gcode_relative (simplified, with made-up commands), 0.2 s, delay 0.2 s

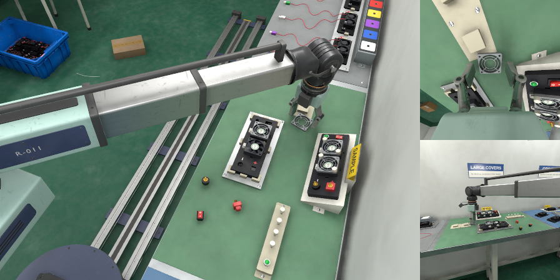R 652 -614 27, 4 0 -100, -32 -95 -2, 62. Base. Camera -75 -612 796, 56 23 -79, 37 -93 0

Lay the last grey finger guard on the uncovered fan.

G91 G1 X-0.2 Y0.0 Z-1.3
